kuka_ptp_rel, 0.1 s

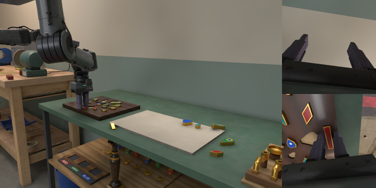R joints -6 14 -36 97 -48 -80 -5, 261 -75 34, 0 0 -100, -100 1 0, 23. L joints -40 -6 6 135 -10 -15 -3, 414 246 340, 98 -3 -17, 4 100 4, 94. Torso joints 612. Base. Camera -305 -985 323, 72 66 -21, 68 -74 1

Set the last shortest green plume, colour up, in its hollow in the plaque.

R: PTP_REL {A1 -1.13, A2 -0.83, A3 1.77, A4 1.28, A5 -1.31, A6 -1.36, A7 -0.38}
L: PTP_REL {A1 -0.05, A2 -0.02, A3 -0.03, A4 0.01, A5 0.01, A6 0.03, A7 -0.03}
